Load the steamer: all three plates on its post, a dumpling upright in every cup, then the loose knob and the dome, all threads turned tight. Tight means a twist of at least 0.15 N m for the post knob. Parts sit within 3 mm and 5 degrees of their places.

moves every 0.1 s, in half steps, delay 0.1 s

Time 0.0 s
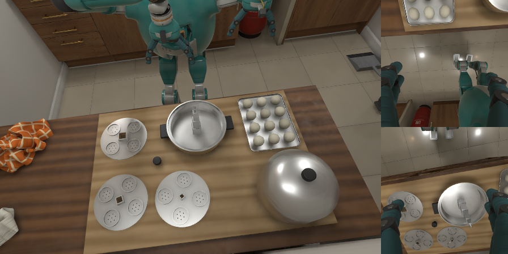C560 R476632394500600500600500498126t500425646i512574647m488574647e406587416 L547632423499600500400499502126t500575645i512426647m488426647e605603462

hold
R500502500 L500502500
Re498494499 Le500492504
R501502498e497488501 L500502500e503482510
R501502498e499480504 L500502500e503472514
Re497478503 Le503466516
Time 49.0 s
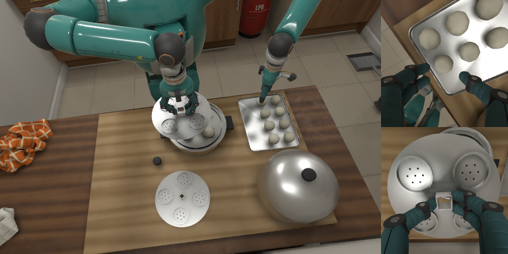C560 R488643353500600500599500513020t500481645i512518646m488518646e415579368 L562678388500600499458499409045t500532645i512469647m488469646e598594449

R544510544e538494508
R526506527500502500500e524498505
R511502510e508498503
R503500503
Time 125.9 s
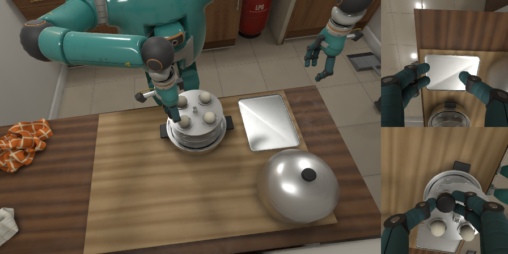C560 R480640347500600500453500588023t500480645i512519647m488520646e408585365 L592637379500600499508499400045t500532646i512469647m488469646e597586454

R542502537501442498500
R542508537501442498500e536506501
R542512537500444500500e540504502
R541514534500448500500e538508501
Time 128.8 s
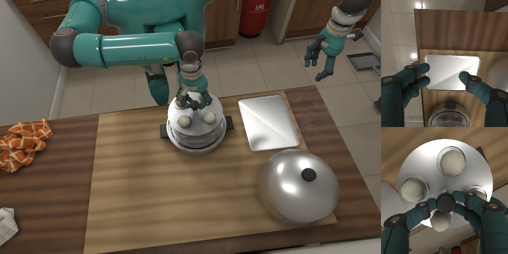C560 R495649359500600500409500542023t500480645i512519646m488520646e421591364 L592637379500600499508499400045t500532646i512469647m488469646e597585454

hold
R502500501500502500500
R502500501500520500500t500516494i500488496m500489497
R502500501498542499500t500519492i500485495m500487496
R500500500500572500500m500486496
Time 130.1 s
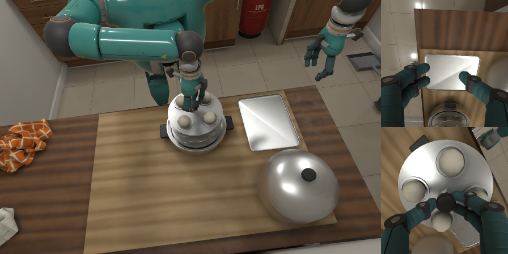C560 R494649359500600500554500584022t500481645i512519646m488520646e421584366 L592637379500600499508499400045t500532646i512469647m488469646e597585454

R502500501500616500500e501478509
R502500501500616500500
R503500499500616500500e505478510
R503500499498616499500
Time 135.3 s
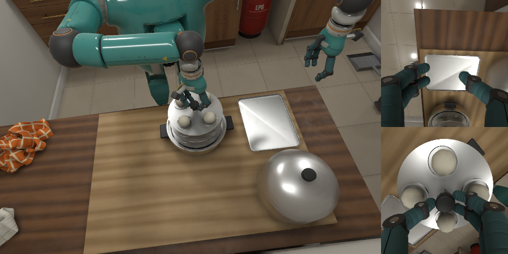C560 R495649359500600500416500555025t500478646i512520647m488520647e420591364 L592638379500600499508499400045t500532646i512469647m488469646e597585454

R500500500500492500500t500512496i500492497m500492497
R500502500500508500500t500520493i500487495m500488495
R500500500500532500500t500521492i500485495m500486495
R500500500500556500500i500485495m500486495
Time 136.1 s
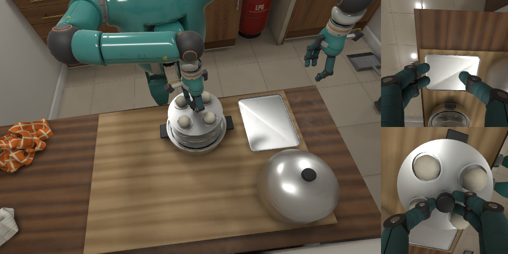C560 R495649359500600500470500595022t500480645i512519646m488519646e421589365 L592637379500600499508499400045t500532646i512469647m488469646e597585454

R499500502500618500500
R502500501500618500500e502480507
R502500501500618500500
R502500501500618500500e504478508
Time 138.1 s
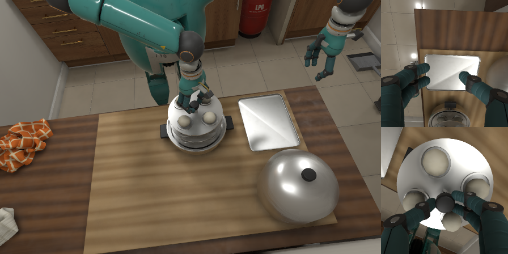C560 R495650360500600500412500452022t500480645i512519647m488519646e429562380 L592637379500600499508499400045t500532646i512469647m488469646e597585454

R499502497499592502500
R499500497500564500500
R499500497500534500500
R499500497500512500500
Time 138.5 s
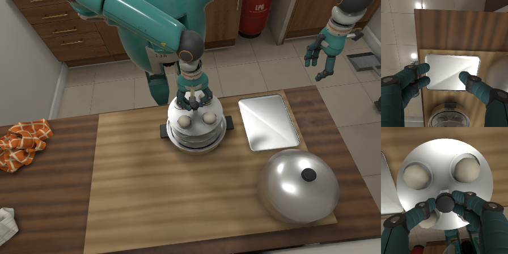C560 R495650360500600500400500501022t500480645i512519647m488519646e432559383 L592637379500600499508499400045t500532646i512469647m488469646e597585454

hold
hold
R499500497500494500500t500510497i500493498m500493498
R498500499500486500500t500501500i500499500m500499500
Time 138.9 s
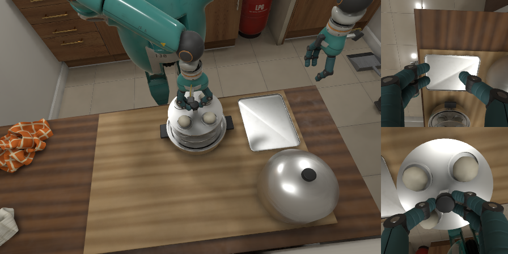C560 R495650360500600500400500502022t500480645i512519647m488519646e432559383 L592637379500600499508499400045t500532646i512469647m488469646e597585454

R498502499500466500500t500498500i500501500m500501500e499502497
R499502497499442502500t500497500i500503500m500503500
R501502498499416502500t500497500i500504500m500504500
R500502500502396501500i500504500m500504500
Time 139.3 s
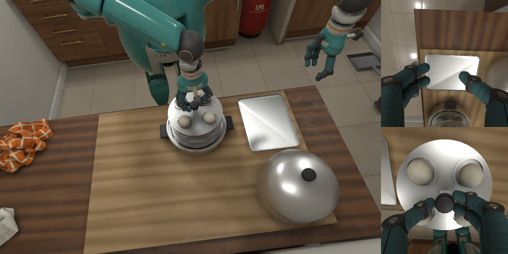C560 R495650359500600500405499470027t500476646i512521647m488521647e431560382 L592637379500600499508499400045t500532646i512469647m488469646e597585454

R500500500502388501500t500498500e479526475
R500500500500386500500
R501500503500386500500i500501500e482526479
R500498500500386500500
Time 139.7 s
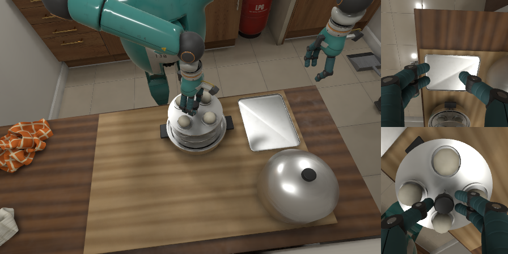C560 R495650359499600500458499409033t500474646i512524647m488524647e427566376 L592638379500600499508499400045t500532646i512469647m488469646e597585454

R500500500500388500500e487524483
R500502500502388501500
R500500500502386501500e490522486
R500500500500384500500
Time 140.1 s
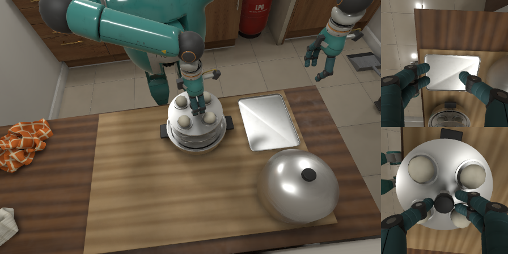C560 R495650359500600500550500413033t500474646i512524647m488524647e424573372 L592637379500600499508499400045t500532646i512469647m488469646e597585454

R500500500500386500500
R500500500500386500500e494524487
R500500500500386500500
R500500500500386500500e497520490
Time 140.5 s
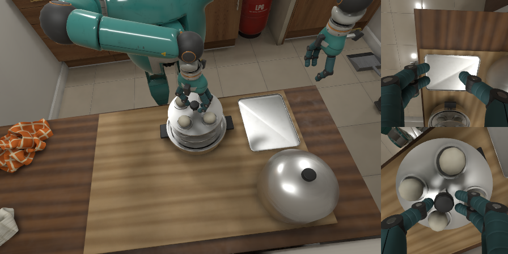C560 R495650359500600500596500471033t500474646i512524647m488524647e422577369 L592637379500600499508499400045t500532646i512469647m488469646e597585454

R500502500501386503500
R500500500500386500500
R499502502500386500500e496518492
R500500500500388500500
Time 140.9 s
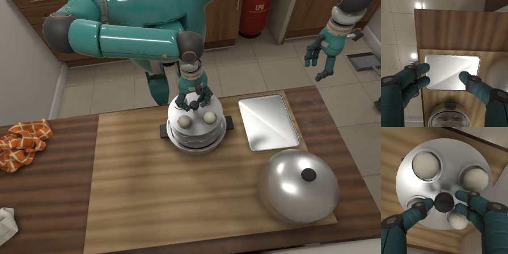C560 R495650359500600500585500553033t500474646i512524647m488524647e421582367 L592637379500600499508499400045t500532646i512469647m488469646e597585454

R502498501500386500500
R500502500500386500500e500518494
R500500500500386500500
R500500500499386502500
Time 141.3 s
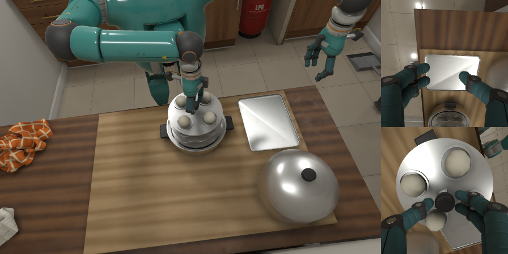C560 R495650359500600500506500600033t500474646i512524647m488524647e420587365 L592637379500600499508499400045t500532646i512469647m488469646e597585454

R500502500500386500500e502516494
R500500500500388500500t500505500i500495500m500496500
R500498500500402500500t500506500i500494500m500495500
R500500500500420500500t500506500m500495500e501508498
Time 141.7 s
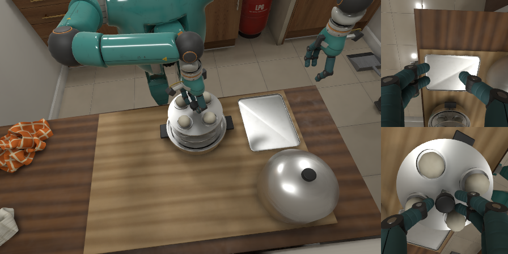C560 R495650359500600500438500578030t500476646i512523647m488523647e420590364 L592638379500600499508499400045t500532646i512469647m488469646e597585454

R500502500500448500500t500501500i500494500m500495500
R500500500500472500500t500505498i500496499m500498499
R500502500500490500500t500512495i500491496m500492497
R500502500500508500500t500520492i500487495m500488495
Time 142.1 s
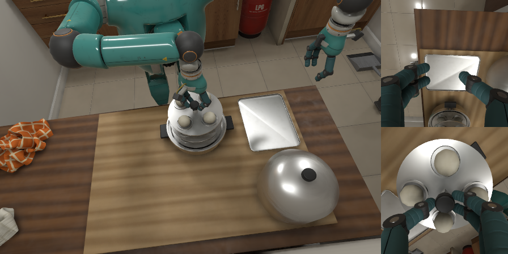C560 R495650359500600500415500553024t500478646i512519647m488520647e420591364 L592637379500600499508499400045t500532646i512469647m488469646e597585454

R500500500500532500500t500521491i500485494m500486495
R500500500500558500500t500520492
R500500500500586500500e500486504
R499500502500606500500
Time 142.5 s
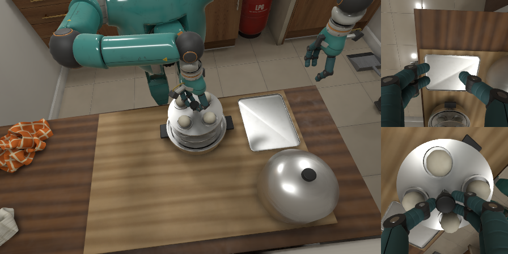C560 R495650359500600500436500577022t500480645i512519646m488519646e420591364 L592637379500600499508499400045t500532646i512469647m488469646e597585454

R499500502500616500500e500478506
R502500501500618500500
R502500501500618500500
R502500501500618500500e502480507
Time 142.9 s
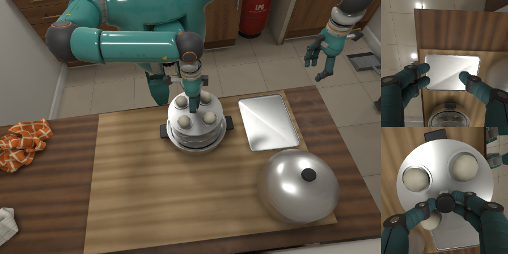C560 R494650359500600500516500599022t500480645i512519646m488519646e421587365 L592637379500600499508499400045t500532646i512469647m488469646e597585454

R502500501500618500500
R502500501498616499500
R502500501498618499500e503478510
R503500499500618500500
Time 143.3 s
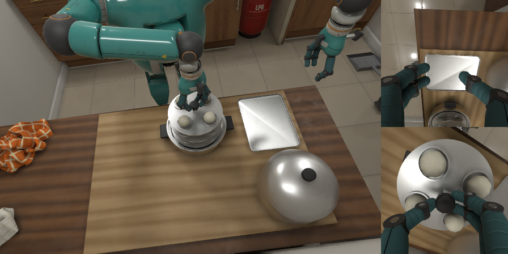C560 R494650359500600500586500551022t500480645i512519646m488519646e421583367 L592637379500600499508499400045t500532646i512469647m488469646e597585454

R504500500500618500500e507476511
R503500499498618499500
R503500499498618499500e508476512
R503500499501618498500
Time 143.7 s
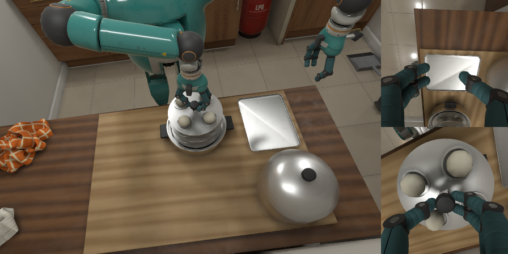C560 R494650360499600500594500466022t500480645i512518646m488519646e422578369 L592637379500600499508499400045t500532646i512469647m488469646e597585454

R503500497501618498500e507472515
R503500497498618499500
R503500497497618501500
R501500496500618500500e513474517
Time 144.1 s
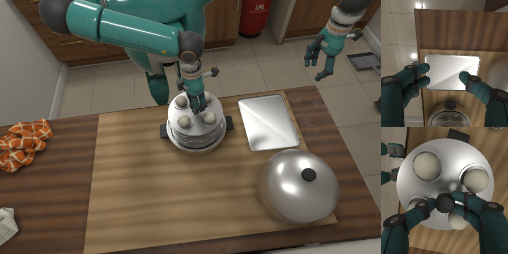C560 R495650360500600500533500405022t500480645i512518646m488519646e424572372 L592637379500600499508499400045t500532646i512469647m488469646e597585454

R501500496499618497500
R501500496498618499500
R500500496500618500500e513472522
R499500497500618500500
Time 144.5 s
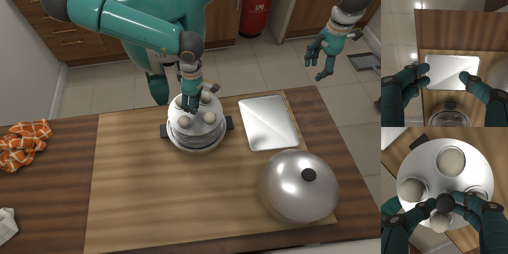C560 R495650360500600500448500414022t500480645i512518646m488519646e426567375 L592637379500600499508499400045t500532646i512469647m488469646e597585454

R499500497498618499500
R499500497498614499500e522474527
R499500497500592500500
R499500497500566500500
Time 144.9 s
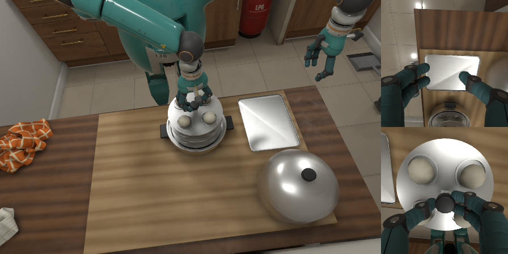C560 R495650360500600500402500482022t500480645i512518646m488519646e430561381 L592638379500600499508499400045t500532646i512469647m488469646e597585454

R498500499499534502500
hold
R498500499500502500500
hold
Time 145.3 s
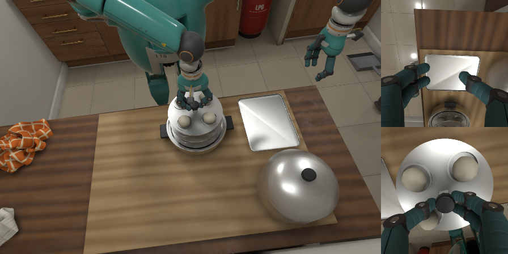C560 R495650360500600500400500504022t500480645i512518646m488519646e432559383 L592637379500600499508499400045t500532646i512469647m488469646e597585454

hold
R498500499500494500500t500515495i500490497m500490497
R498500499500488500500t500505498i500496499m500496499
R498500499500468500500t500499500i500501500m500501500
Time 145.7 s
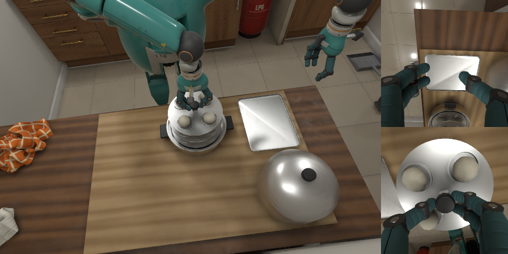C560 R495650360500600500400500502022t500480645i512519646m488519646e432559383 L592637379500600499508499400045t500532646i512469647m488469646e597585454

R498500499500442500500t500498500i500502500m500502500e492510488
R500502500500414500500t500497500i500503500m500504500
R500502500499394502500i500504500
R500502500501386503500i500503500m500503500e486526475
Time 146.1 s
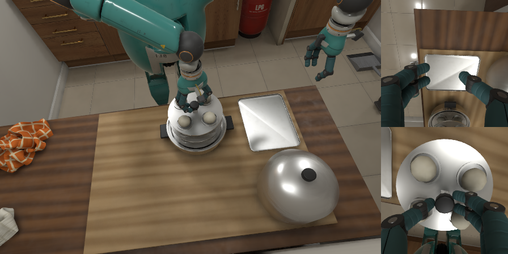C560 R495650359500600500411500454028t500476646i512521647m488522646e430562380 L592637379500600499508499400045t500532646i512469647m488469646e597585454

R500498500502384501500m500501500
R502500501500384500500
R500498500500384500500i500501500e485524482
R500500500500384500500
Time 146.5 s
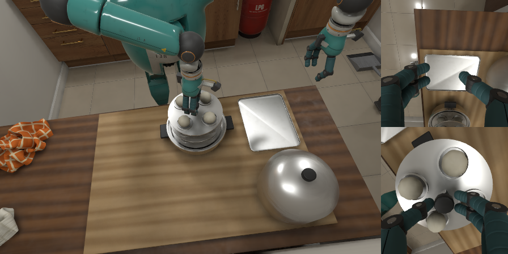C560 R495650359500600500478499402031t500475646i512523647m488523646e426568375 L592637379500600499508499400045t500532646i512469647m488469646e597586454

R500500500500384500500e488522485
R500504500502384501500
R500500500502384501500e493526485
R500500500500384500500m500501500
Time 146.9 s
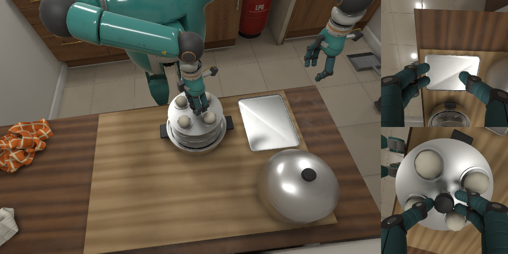C560 R495650359500600500569500427032t500475646i512524647m488523646e423575370 L592637379500600499508499400045t500532646i512469647m488469646e597585454

R500500500500384500500e493522489
R500500500500384500500
R502500501500384500500t500499500
R500504500500384500500e495522490
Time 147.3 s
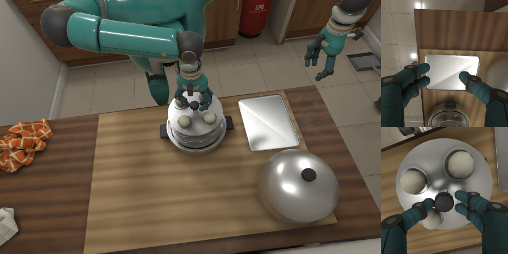C560 R495650359500600500600500495032t500475646i512524647m488524646e422579369 L592637379500600499508499400045t500532646i512469647m488469646e597585454

R500500500500386500500t500505500i500496500m500496500
R500498500499402502500i500495500
R500500500499420502500i500495500m500496500e501510496
R502500501500446500500t500499500i500495500m500496500
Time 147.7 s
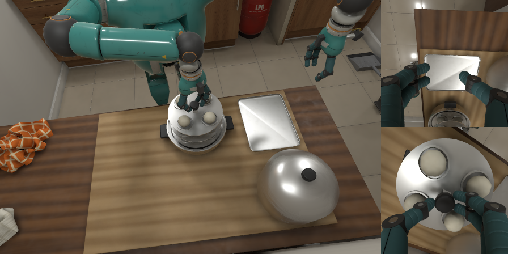C560 R495650359500600499570501571026t500478646i512521647m488521646e421584366 L592637379500600499508499400045t500532646i512469647m488469646e597585454

R502500501500472500500i500499500m500496501
R500500500500492500500m500496500
R500500500500508500500i500501499m500495500
R500500500500532500500t500505499i500496499m500497499
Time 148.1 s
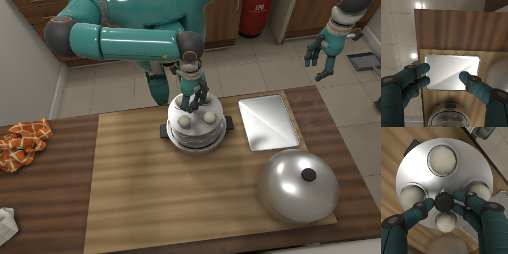C560 R495650359500600500563500578027t500476646i512520647m488518647e421584366 L592637379500600499508499400045t500532646i512469647m488469646e597585454

R500502500500558500500t500511496i500491497m500493497
R498502499500584500500e502484507
R500500500500602500500t500512496i500492498m500492497
R500500500500610500500t500513496i500490497m500490497e505476510
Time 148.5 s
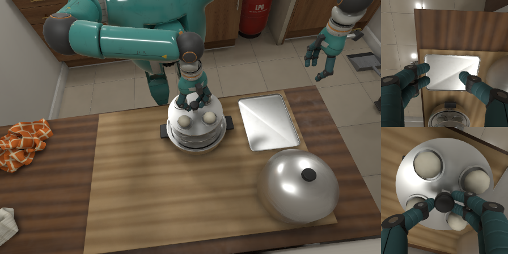C560 R495650359500600499592500540023t500478645i512519646m488517646e421583367 L592637379500600499508499400045t500532646i512469647m488469646e597585454

R500500500500612500500m500489497
R500500500500612500500t500515495i500489496m500489496
R500500500500614500500t500513496i500490497e504476512
R501500503500614500500t500514495m500490496
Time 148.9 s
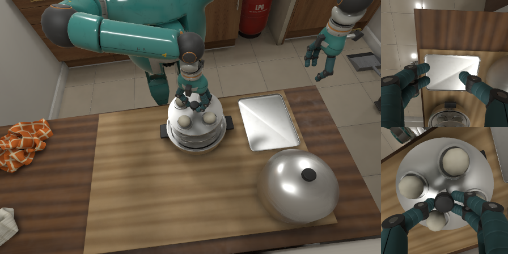C560 R495650359499600500591500458023t500478645i512518646m488517646e422578369 L592637379500600499508499400045t500532646i512469647m488469646e597585454

R502500501498612499500e510474514
R502500501498612499500t500516494i500488496m500489496
R502500501499612497500t500518493i500487495m500488495e511472517
R502500501501612498500t500519492i500486495m500486495
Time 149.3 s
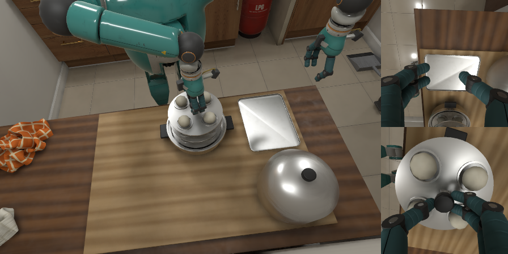C560 R494650359499600500529500404022t500478645i512518646m488517646e424573372 L592637379500600499508499400045t500532646i512469647m488469646e597585454

R502500501500610500500
R503500499500594500500e512480515
R503500499498574499500t500519493
R503500499498562499500
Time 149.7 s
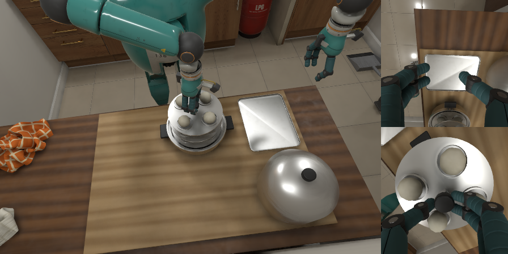C560 R494650360500600500457500410022t500478645i512518646m488517646e426568375 L592637379500600499508499400045t500532646i512469647m488469646e597585454

R503500497500556500500
R503500497500548500500e508486512
R503500497498540499500
R503500499498524499500
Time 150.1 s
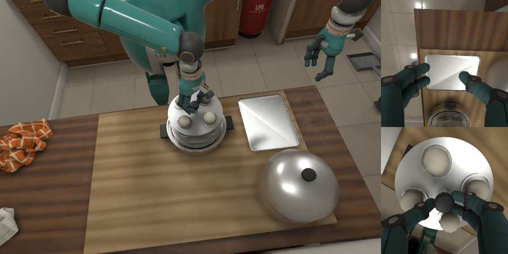C560 R494650360499600500425499433022t500478645i512518646m488517646e428565377 L592638379500600499508499400045t500532646i512469647m488469646e597585454

hold
R501500496
hold
R501500496500502500500
R501500496500516500500
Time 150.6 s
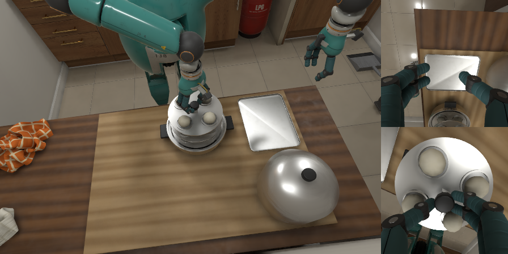C560 R494650360499600500421499439022t500479645i512518646m488517646e428564378 L592637379500600499508499400045t500532646i512469647m488469646e597585454

R501500496500534500500
R501500496500542500500
R501500496499542497500
R501500496499544497500e506486513
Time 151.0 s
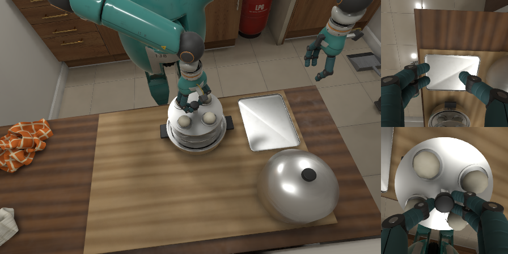C560 R494650360499600500410499457022t500478645i512518646m488517646e429563379 L592637379500600499508499400045t500532646i512469647m488469646e597585454

R501500496500542500500
R501500496500526500500
hold
hold
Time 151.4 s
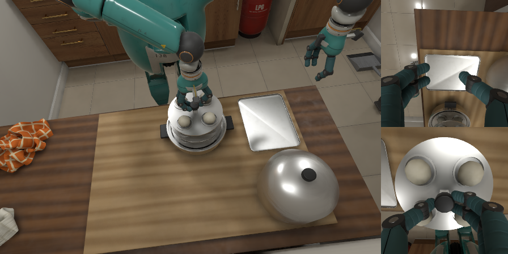C560 R495650360500600500402500482022t500479645i512518646m488517646e431561381 L592637379500600499508499400045t500532646i512469647m488469646e597585454

R500500500500500500500
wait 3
Rt500516494i500487495m500487495
Rt500507498i500495498m500495498
Rt500499500i500501500m500501500
Rt500498500i500502500m500502500
Rt500497500i500503500m500503500
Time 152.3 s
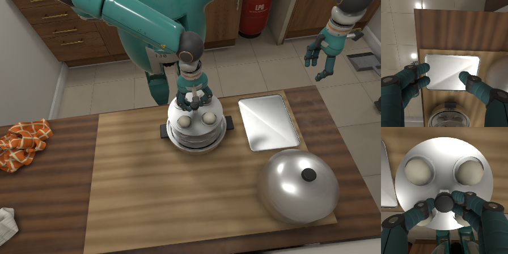C560 R495650360500600500402500482025t500477645i512519646m488518647e430561381 L592637379500600499508499400045t500532646i512469647m488469646e597585454

Rt500496500i500504500m500504500
Rt500493500i500508500m500510500
Rt500495500m500508500
Rt500498500
